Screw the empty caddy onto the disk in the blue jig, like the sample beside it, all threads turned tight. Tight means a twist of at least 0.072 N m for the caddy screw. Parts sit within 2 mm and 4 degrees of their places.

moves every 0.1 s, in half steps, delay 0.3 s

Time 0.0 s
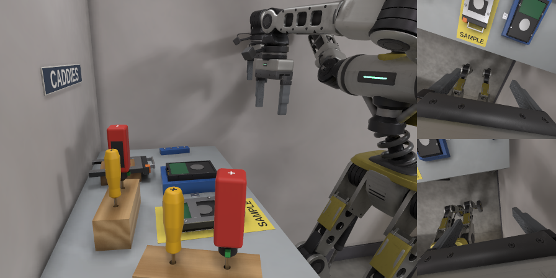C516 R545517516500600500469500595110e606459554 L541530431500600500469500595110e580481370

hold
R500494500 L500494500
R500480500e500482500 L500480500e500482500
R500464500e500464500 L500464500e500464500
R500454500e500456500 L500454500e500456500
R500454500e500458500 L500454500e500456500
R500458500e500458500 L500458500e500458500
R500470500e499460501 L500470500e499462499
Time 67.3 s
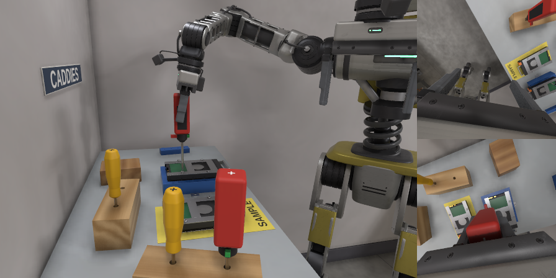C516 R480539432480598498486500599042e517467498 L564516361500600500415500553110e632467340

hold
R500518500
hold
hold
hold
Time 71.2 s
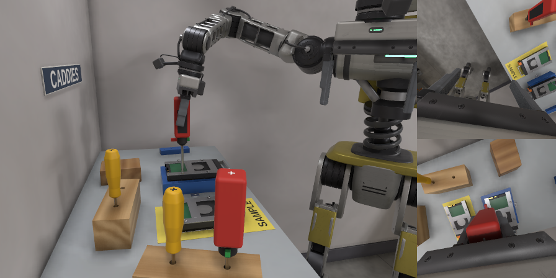C516 R480541432480598498485499599042e516468498 L564516361500600500415500553110e632467340

R501494499499482499500
R501490499499486499500
R501488499
hold
hold
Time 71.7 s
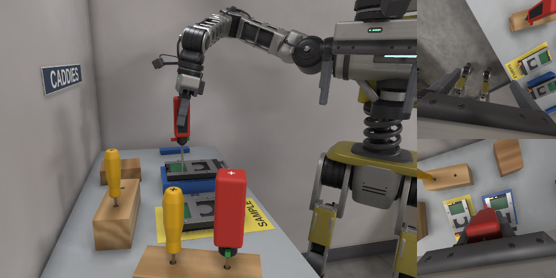C516 R480541432481598496478500598042e517468499 L563516361500600500415500553110e632467340

hold
R497480514501504501500
R494462534501508501500
R487466559500512500500
R481480579500516500500
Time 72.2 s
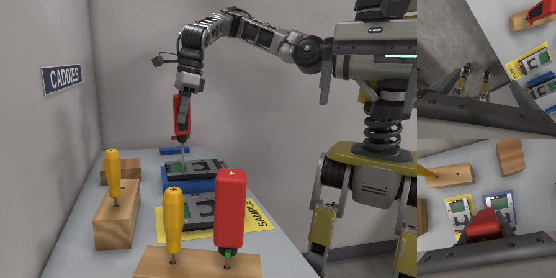C516 R480539431481598495476501597042e517468499 L564516361500600500415500553110e632467340

R480494583500512500500
R483504575
R489510549
R495512524
R498508507
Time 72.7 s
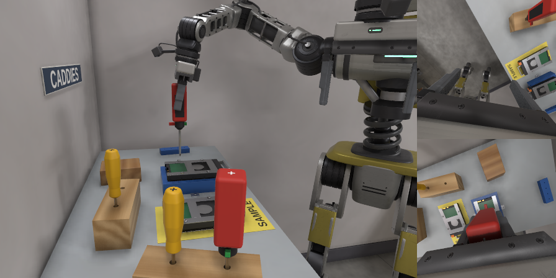C516 R476533448480598497486500599042e528460506 L564516362500600500415500553110e632467340

hold
hold
hold
hold
hold
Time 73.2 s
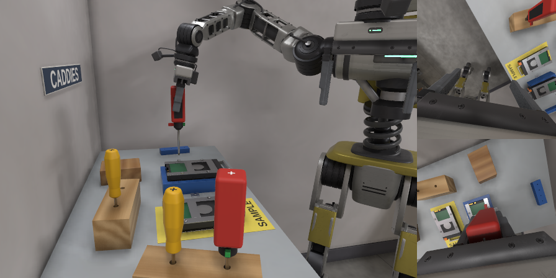C516 R475536455480598497486500599042e531459508 L564516361500600500415500553110e632467340

hold
R500508500
R499516499
R500518497
R501516499
R501516501
R500516500
hold
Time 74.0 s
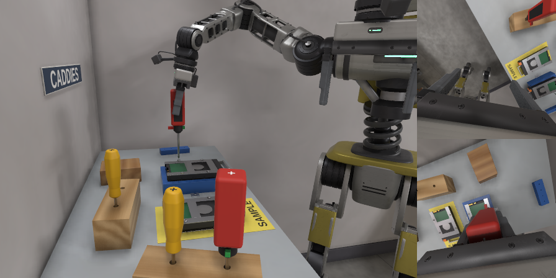C516 R475539455480598497486500599042e530460508 L564516361500600500415500553110e632467340

R500516500
R500518500
hold
hold
hold
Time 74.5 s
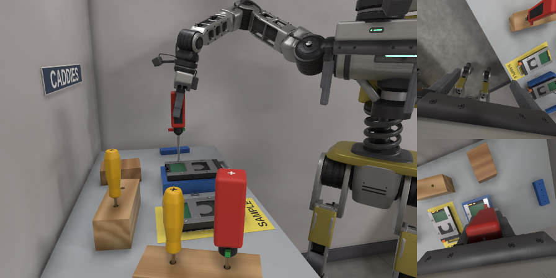C516 R475540455480598498486500599042e529460508 L564516361500600500415500553110e632467340

hold
hold
hold
R500518500
hold
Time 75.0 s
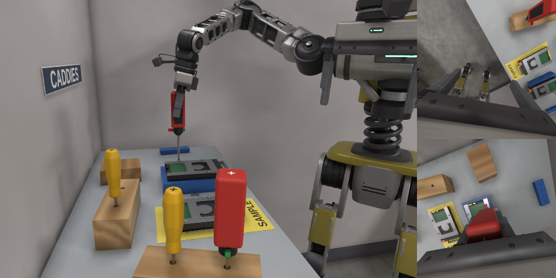C516 R475540455480598498486500599042e529461508 L564516361500600500415500553110e632467340

hold
hold
hold
hold
R501516499
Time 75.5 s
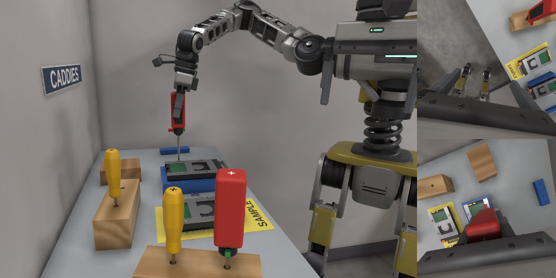C516 R475540455480598497486500599042e529461508 L564516361500600500415500553110e632467340

hold
R500516500
R500516500
hold
hold
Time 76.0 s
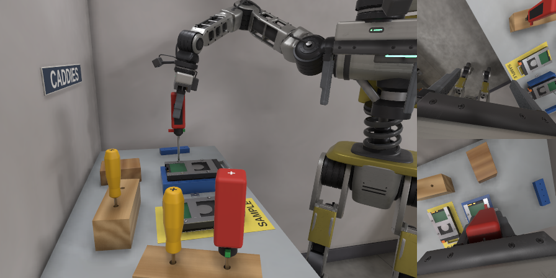C516 R475541455480598498486500599042e529461508 L564516361500600500415500553110e632467340

R500516500
R500514500
hold
hold
hold
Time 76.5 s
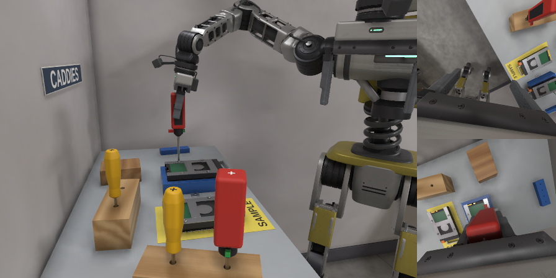C516 R475541455480598498486500599042e529461508 L564516361500600500415500553110e632467340

hold
hold
hold
hold
hold
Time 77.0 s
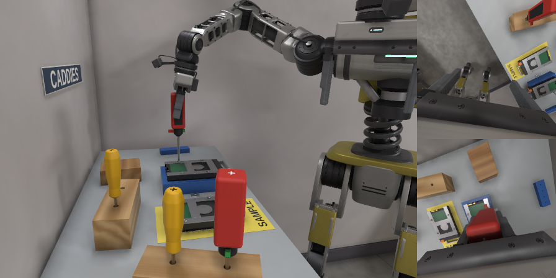C516 R475541455480598497484500599042e529461508 L564516362500600500415500553110e632467340

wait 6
R500506500
R500498500
R501496499499502499500
R501496499499498499500
R501496499499490499500
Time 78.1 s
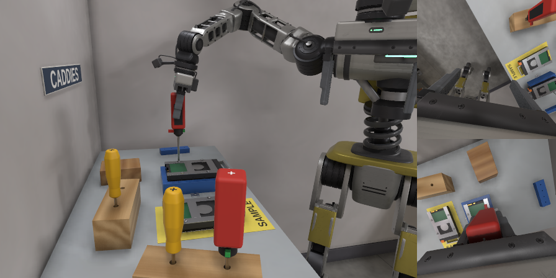C516 R475541455480598497485500599042e529461508 L564516361500600500415500553110e632467340

R501494499499484499500
R501490499499488499500
R501488499
R500492500500498500500
hold
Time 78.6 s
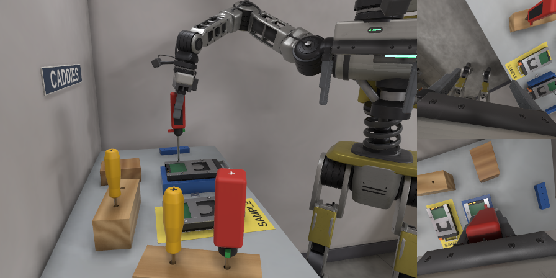C516 R475541455481598496478500598042e529461508 L564516361500600500415500553110e632467340

hold
R496476490
R489456474501502501500
R474464447e464510471
R462482423500504500500
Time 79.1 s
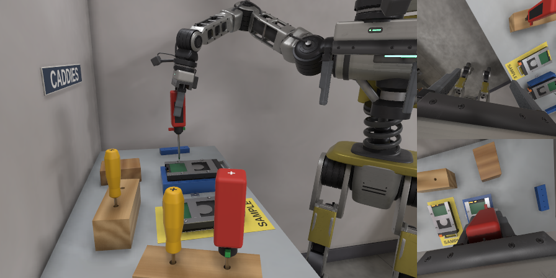C516 R475539455481598495476500597042e530461509 L564516361500600500415500553110e632467340

R461492421
R466494433499504501500e444560462
R472490439
R474492447499504501500
R476494457499504501500
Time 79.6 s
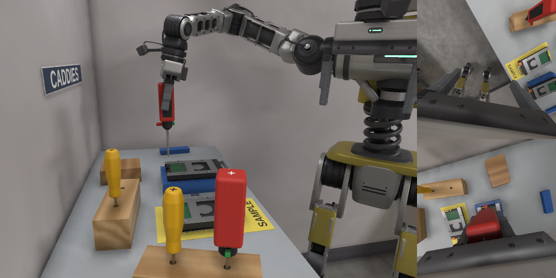C516 R467533440481598496478499598042e518467500 L563516361500600500415500553110e632467340

R478492460e490460455
R481490454499502501500e496438446
R472488439499504501500e493436421
R461488421499504501500e490448397
R458488410500504503500
